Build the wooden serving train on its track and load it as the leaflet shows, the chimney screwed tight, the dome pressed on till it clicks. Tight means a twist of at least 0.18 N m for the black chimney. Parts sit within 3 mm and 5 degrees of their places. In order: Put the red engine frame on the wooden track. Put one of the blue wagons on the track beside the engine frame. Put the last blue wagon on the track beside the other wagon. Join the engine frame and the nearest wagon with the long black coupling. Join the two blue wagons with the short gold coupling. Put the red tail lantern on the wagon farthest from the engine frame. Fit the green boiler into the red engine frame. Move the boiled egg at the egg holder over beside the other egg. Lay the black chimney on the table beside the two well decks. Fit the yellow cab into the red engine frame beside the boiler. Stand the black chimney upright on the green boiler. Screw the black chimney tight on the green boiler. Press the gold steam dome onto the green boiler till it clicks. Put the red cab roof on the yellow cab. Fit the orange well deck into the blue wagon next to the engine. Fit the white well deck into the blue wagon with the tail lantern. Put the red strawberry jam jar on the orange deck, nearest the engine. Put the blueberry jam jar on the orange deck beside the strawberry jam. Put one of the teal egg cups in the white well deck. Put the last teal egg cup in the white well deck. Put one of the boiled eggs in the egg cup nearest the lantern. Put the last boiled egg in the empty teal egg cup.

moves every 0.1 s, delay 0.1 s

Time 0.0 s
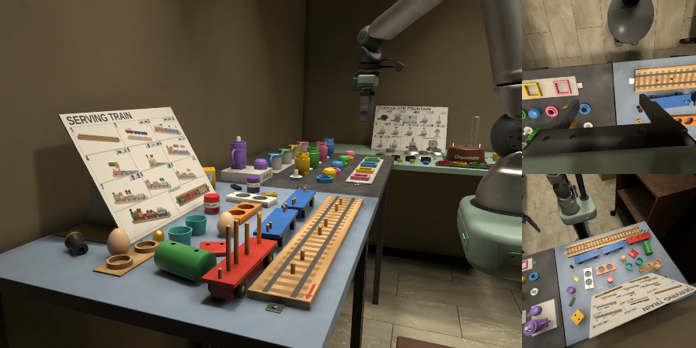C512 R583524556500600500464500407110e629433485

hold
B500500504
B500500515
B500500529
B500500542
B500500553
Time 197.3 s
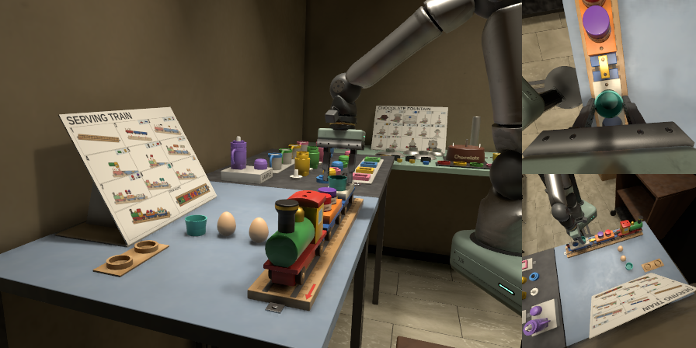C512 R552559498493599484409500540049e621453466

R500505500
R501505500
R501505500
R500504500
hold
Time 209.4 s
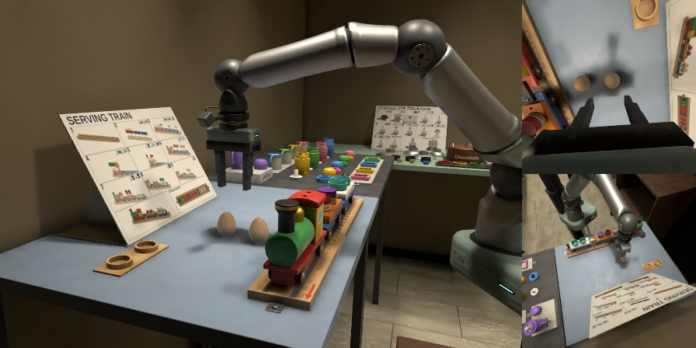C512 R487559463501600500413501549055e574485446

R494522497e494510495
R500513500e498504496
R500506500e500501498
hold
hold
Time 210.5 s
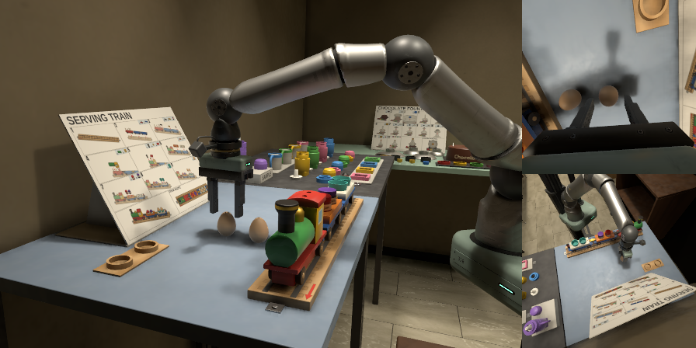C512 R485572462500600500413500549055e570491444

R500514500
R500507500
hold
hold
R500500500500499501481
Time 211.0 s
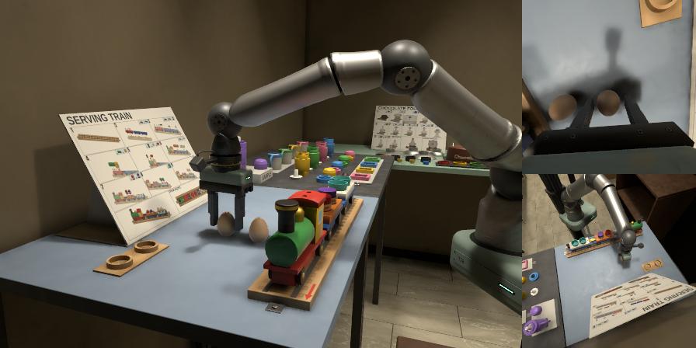C512 R485577462500600500413500549055e570492444

hold
R500499500499500500500
hold
hold
hold
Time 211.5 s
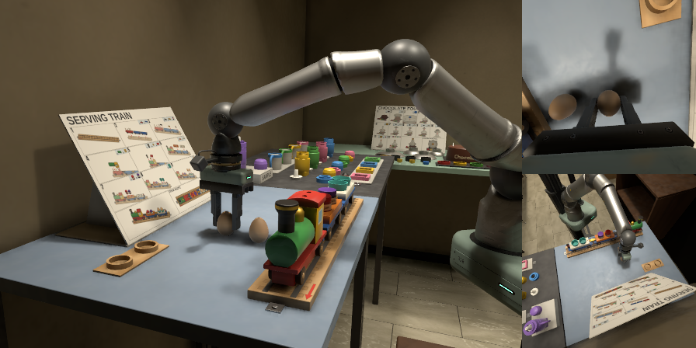C512 R485577462500600499412500548040e570491444

R501489500
R504477502
R514469510
R526468518
R537473525
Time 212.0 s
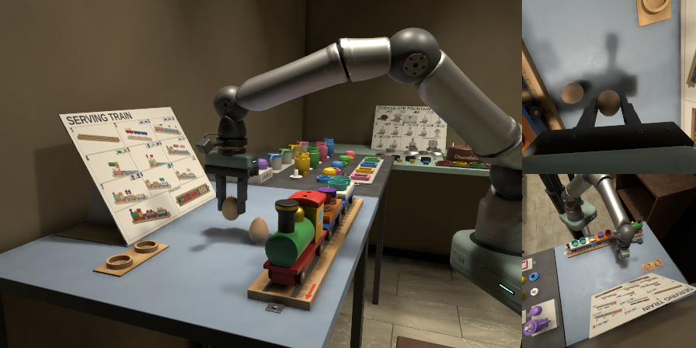C512 R491565466499600499412500548040e577482446

R543480529
R546484530501500499500
R546484531
R546484531
R546484531
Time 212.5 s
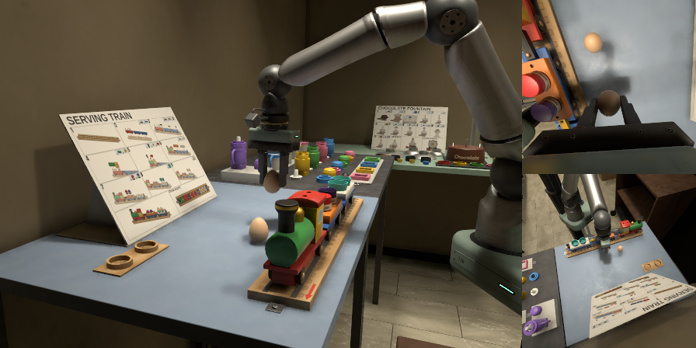C512 R516555483499600500412499548040e596465452

R546484530
R546484531
R546484531
R545484531
R545484532500501499500
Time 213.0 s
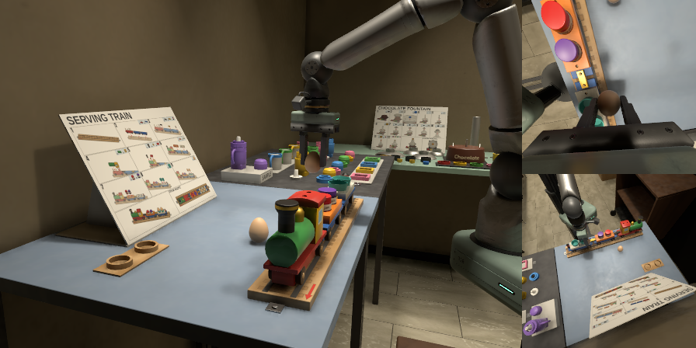C512 R541546500499600500412499548040e617455461

R544488530
R535503523
R523518516
R511523508
R504519503
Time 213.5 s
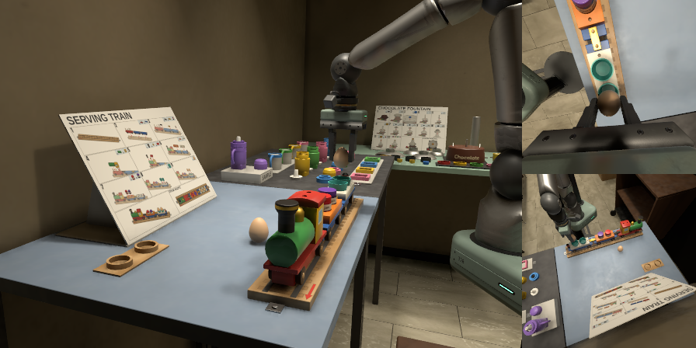C512 R558550511500600500413500549040e626452466

R500512500
hold
R499501500
hold
R500500500
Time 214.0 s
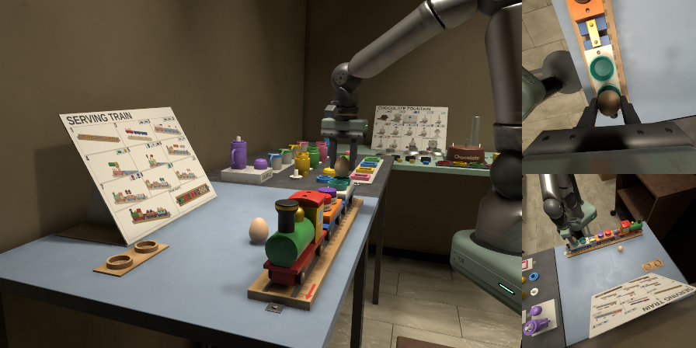C512 R557553512500600500413500549040e623453466

hold
hold
R500502500
R500504500
R500505500
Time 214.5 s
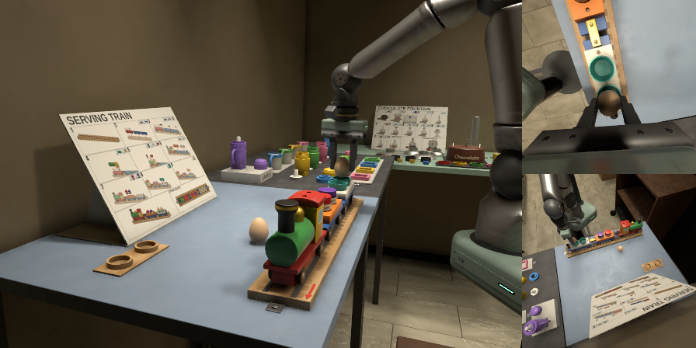C512 R558554512500600500413500549040e623453466

R500504500
R500504500
R500505500
R500505500
R500504500501500500500
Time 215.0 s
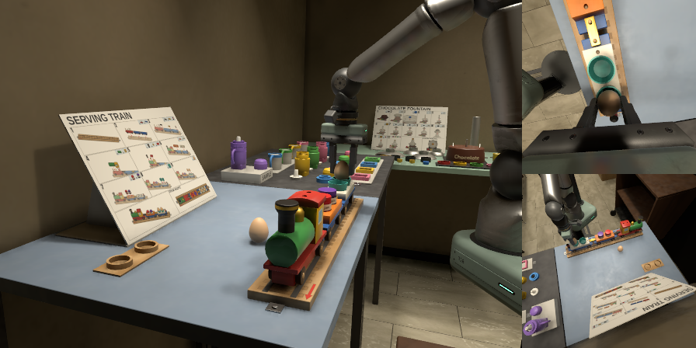C512 R558557512500600500413500549040e621453465

R500504500
R500504499
R500503500
hold
hold
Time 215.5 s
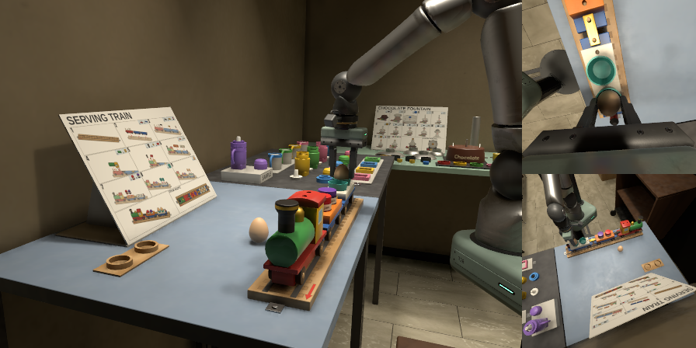C512 R558559511500600501413500549040e620454465

hold
R500499500500500500510
R500499500500500500509
hold
hold
hold
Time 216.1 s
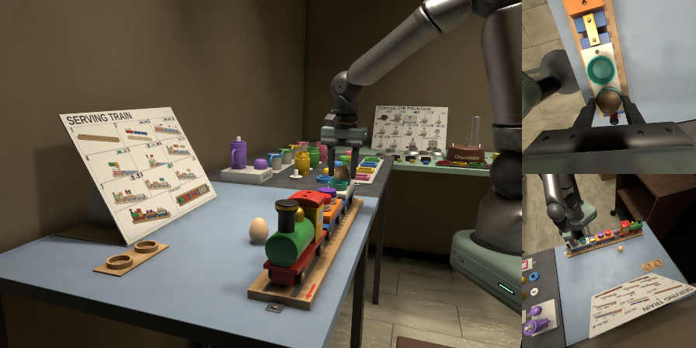C512 R558558511500600501413500549049e620453465

hold
R500487500
R499474498
R492465491
R482465481500499500507
R471480469
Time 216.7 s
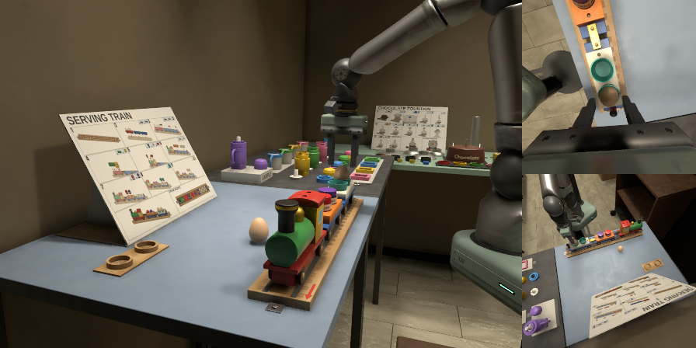C512 R555546509500600501413499549049e627452466

R462499460499498499500
R457509455
R458510455500499500500e469511477
R459509455500498501500e470513476
R459509455
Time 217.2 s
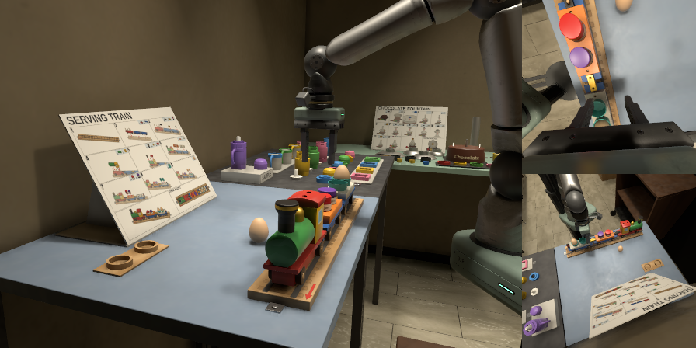C512 R534546486501600501411500546056e611457455

R459509457499499500500
R458509456499498500500
R458510456
R461511458500499501500
R469520466500499501500
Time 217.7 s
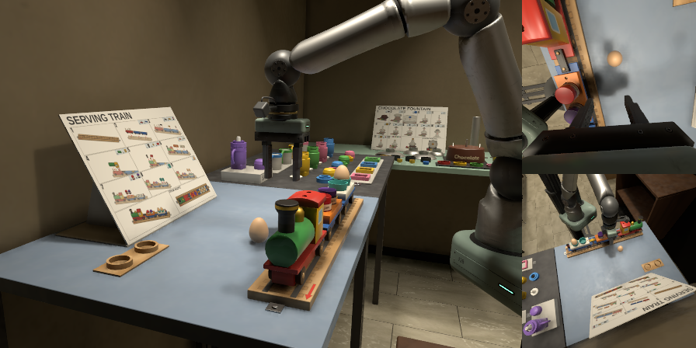C512 R511552461501600500410501544056e594468444

R478528476
R488528488499499501500
R496523497
R500513501
R500505500
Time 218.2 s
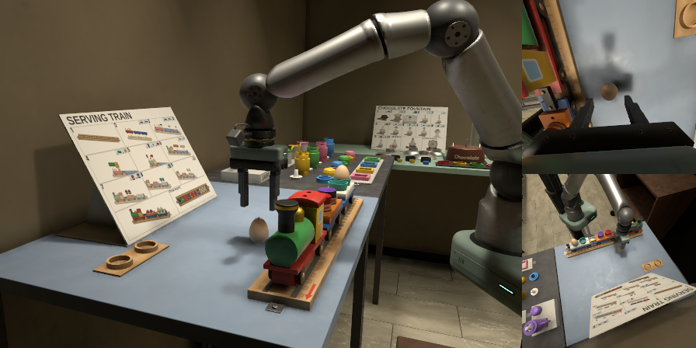C512 R503564452500600499409501542056e587475440

R500501500
hold
hold
hold
R500508501501500500500
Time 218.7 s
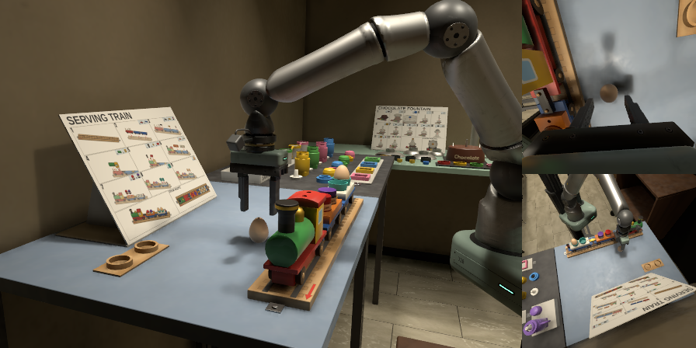C512 R503565452500600499409500542056e587475440

R500516501
R500520500
R501520500
R500518499
R500513499
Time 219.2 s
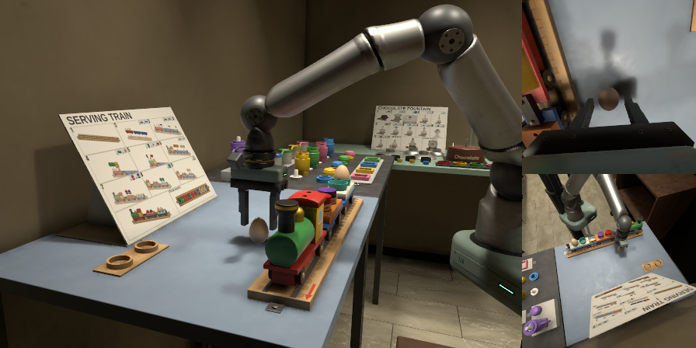C512 R503575452500600500409500542056e584478439

R500507500
hold
hold
R500500500500500500480
hold
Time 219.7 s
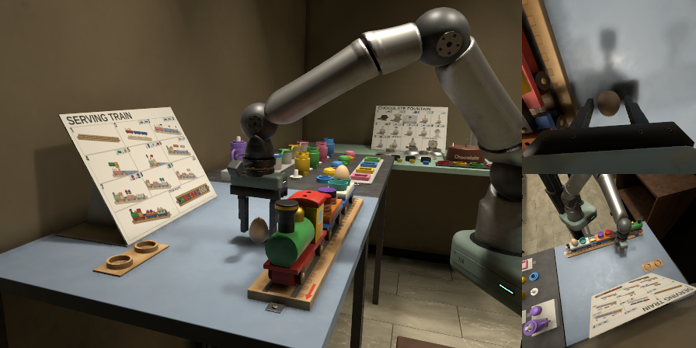C512 R503577452500600500409500542041e583479439

hold
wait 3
R501487501
R503473503
R512462511
R522459520
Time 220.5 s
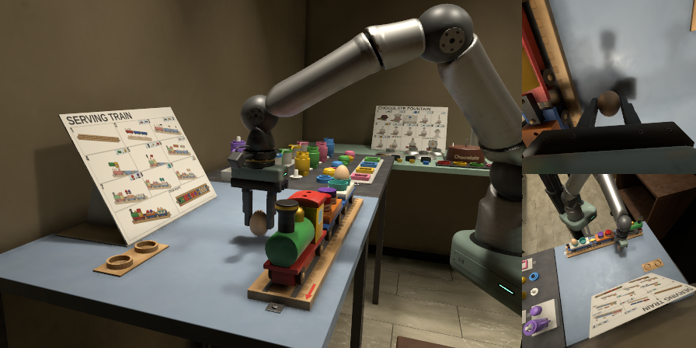C512 R504569453500600500409500542040e588474440

R533464530
R540474536
R543480539
R544481540500501499500
R544481540
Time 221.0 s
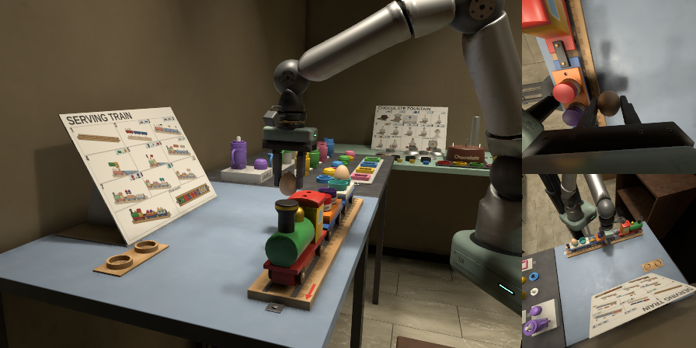C512 R524553472500600500409500542040e608459452

R543481541
R543481540
R543484539
R536499533
R526515524
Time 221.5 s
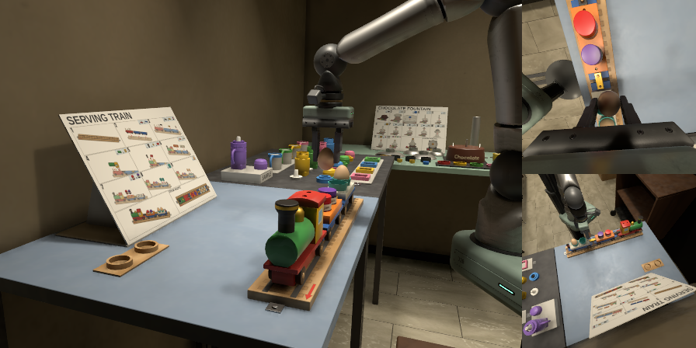C512 R548544493500600500410500543040e627452464

R513522513
R505521505
R500513500
R500505499
R500501500
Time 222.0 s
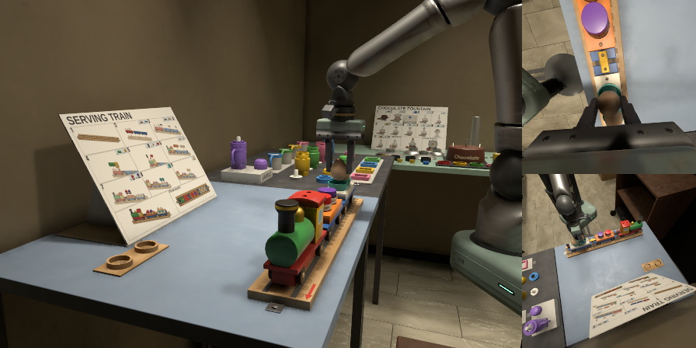C512 R553553498500600500410500543040e625453464

hold
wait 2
R499501500
R499503500
R499504500
R500505500
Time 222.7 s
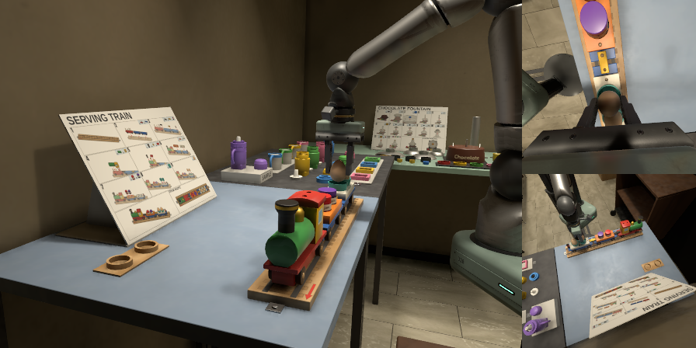C512 R552554498500600500410500543040e624453463

R500505499
R500505499
R500504500
R500504501
R500505500
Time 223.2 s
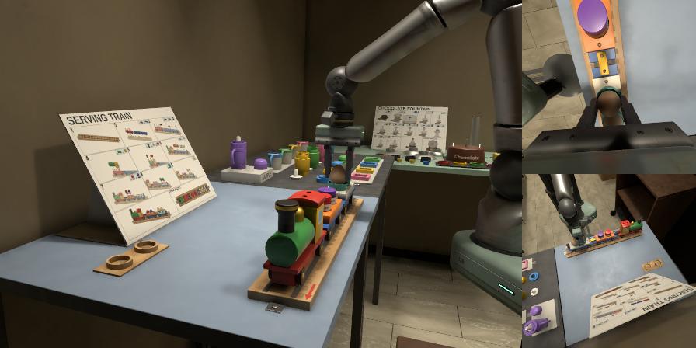C512 R552557498500600500410500543040e622453463

R500505500
R500504500
hold
hold
hold
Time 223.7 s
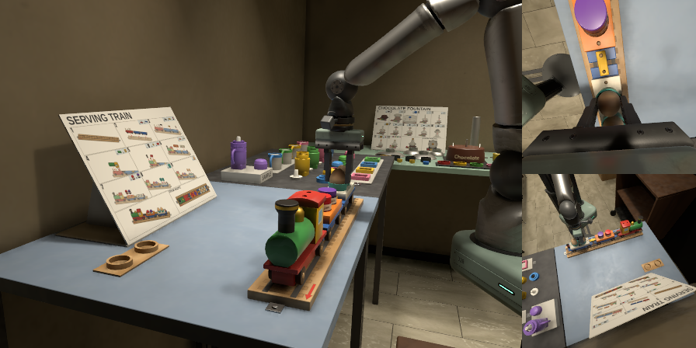C512 R552559498500600500410500543040e621454462

R500499500500500500510
R500499500500500500509
hold
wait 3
R500488500
R501474500
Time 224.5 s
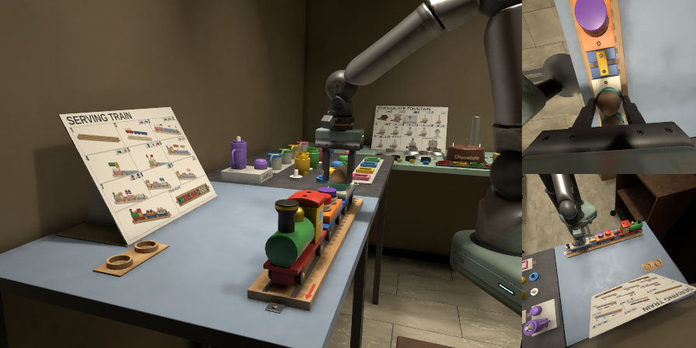C512 R552557498500600500410500543049e623453463

R504460499
R507452497501500500540
R520452493500499500540
R532458489500500500540
R537466488500500500522
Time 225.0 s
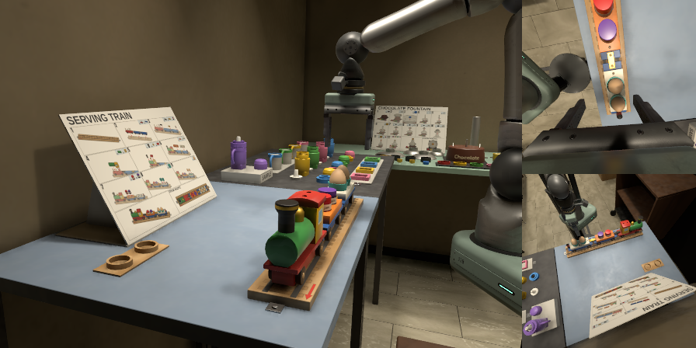C512 R561533495499600501410499543097e646451472

R535474487
R527482490500500499500e534506518
R518488493e521505513
R509494496
hold
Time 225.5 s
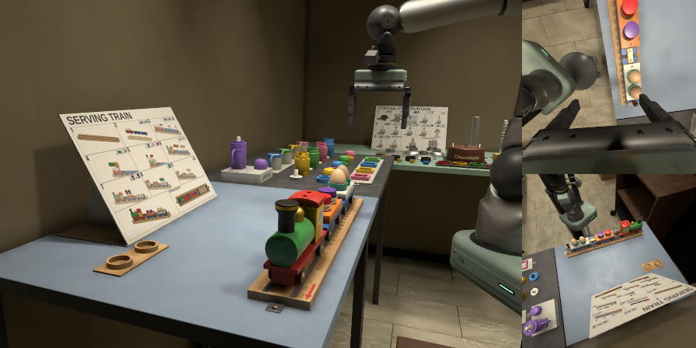C512 R574523491500600501409499542110e663453481

hold
hold
hold
hold
hold
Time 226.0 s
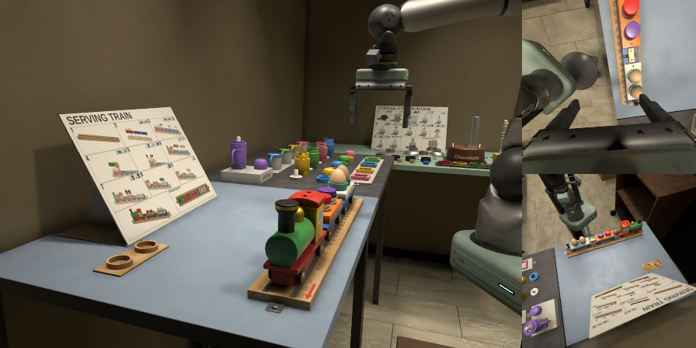C512 R574523491500600501409500542110e663453481

hold
hold
hold
hold
hold
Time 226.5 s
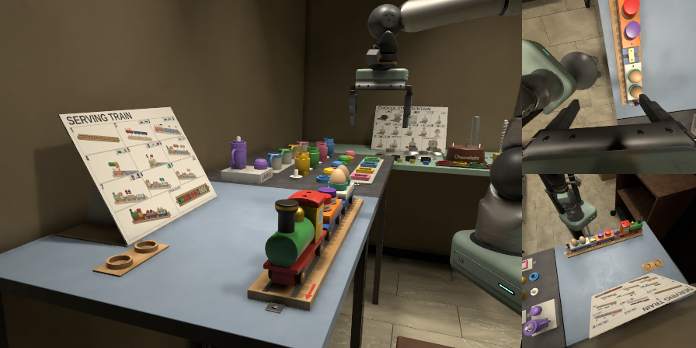C512 R574523491500600501409500542110e663453481

done
